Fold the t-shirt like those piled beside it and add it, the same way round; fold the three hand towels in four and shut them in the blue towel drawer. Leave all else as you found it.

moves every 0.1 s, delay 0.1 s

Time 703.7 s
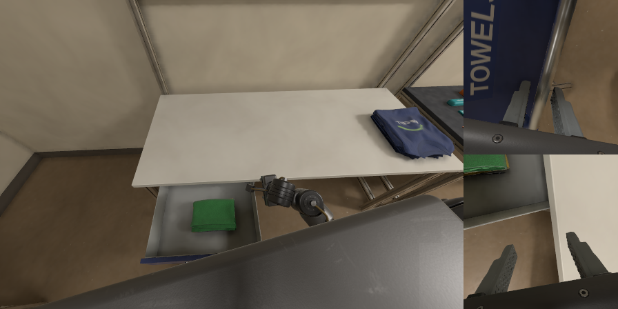C554 R534669325493588546487453587065e592638250 L460725254495559581504581441028e425638189 E486554

hold
L500500500500500500494
hold
L500500500500500500494
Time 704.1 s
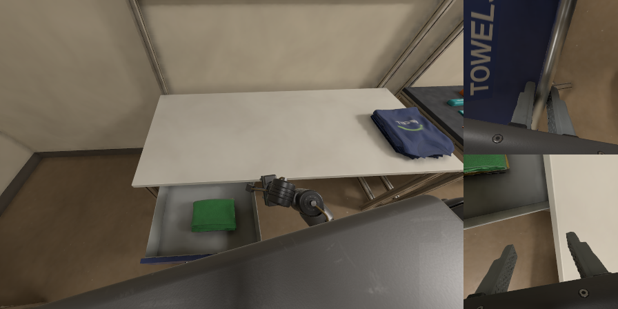C554 R534669325493588546487453587065e592638250 L460725254495559581504581441016e425638189 E486554

hold
L500501499500500500495
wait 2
L500501501
L500501504
L499501509
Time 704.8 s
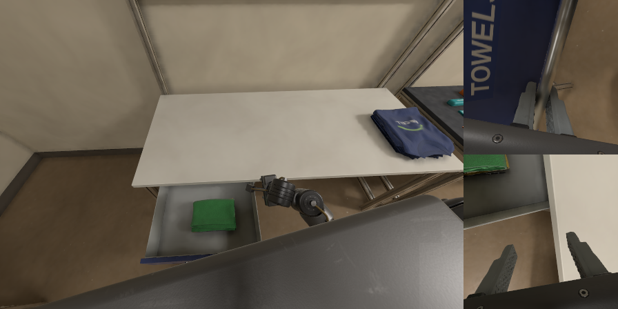C554 R534669325493588546487453587065e592638250 L460725254495559581504581442014e425638189 E486554

L499501515e496503512
L499501521
L499501525
L499501527
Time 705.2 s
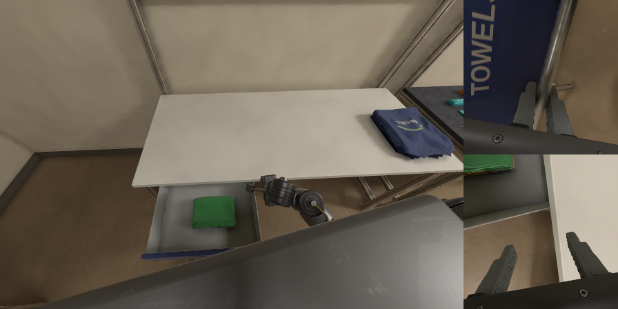C554 R534669325493588547487453587065e592638251 L460725259495559581504581441014e424639192 E486554

L498501528
L499500527
L498500528501500500500
L498500528
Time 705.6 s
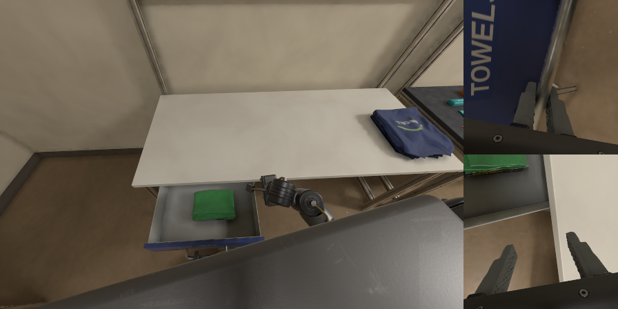C554 R534669325493588547487453587065e592638251 L459725269495559581504581441014e423640197 E486554

L498500528
L498500527
L498500527
L498500527
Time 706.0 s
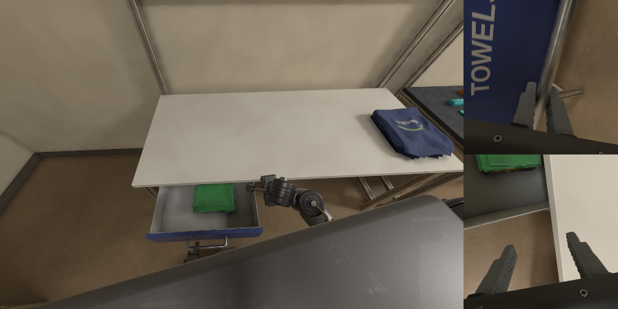C554 R534669325493588547488453587065e591638251 L459725279495558581504581442014e423641203 E486554

L498500527501500500500
L498500527
L498500527
L498500527
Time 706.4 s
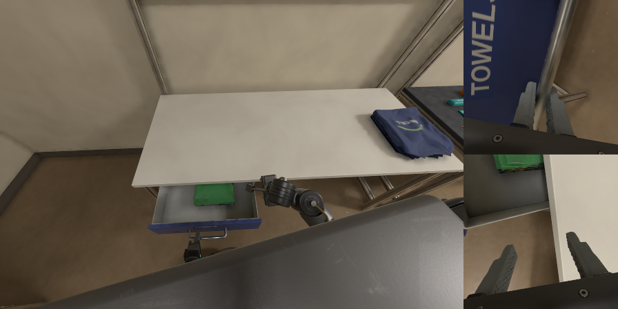C554 R534669325493588546488453587065e591638251 L458725289495558581504581442014e423642209 E486554

L498500527
L498500527
L498500526
L498500526
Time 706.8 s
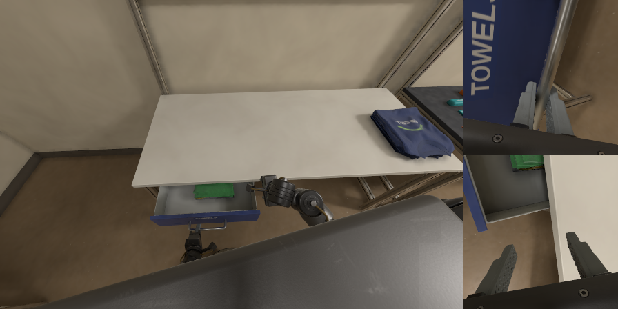C554 R534669325493588546488453587065e591638251 L457725300495558581504582442014e424643217 E486554

L498500526e502500521
L498500526
L498500526
L498500525
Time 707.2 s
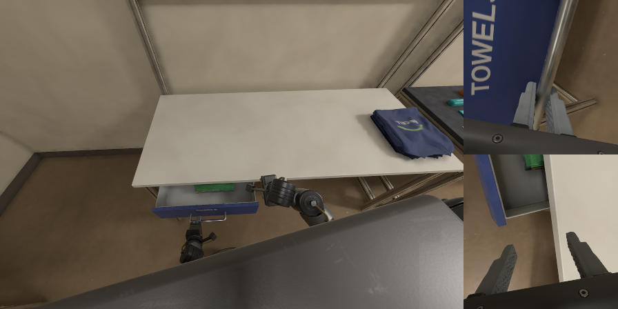C554 R534669325493588546487453587065e592638251 L457725308495558582504582442014e424643222 E486554

L498500525
L498500526
L498500526
L498500526
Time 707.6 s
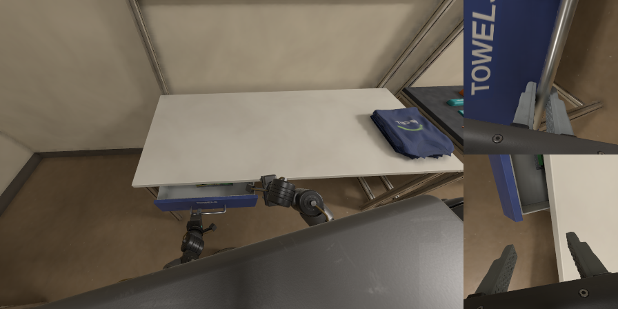C554 R534669325493588547487453587065e592638251 L456725318495558582504582443014e426642229 E486554

L498500526
L498500526
L498500525
L498500524
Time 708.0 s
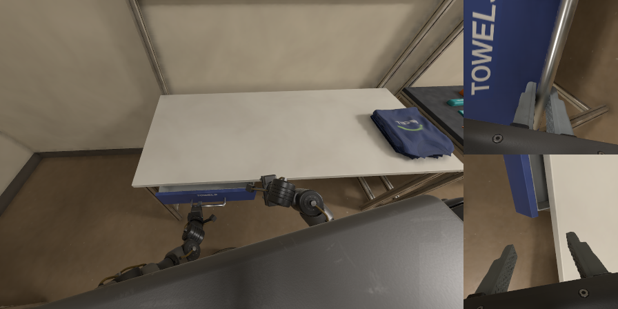C554 R534669325493588547488453587065e592638251 L456725328495558582504582443014e429641237 E486554

L498500524
L499500521
L499500517
L499500511
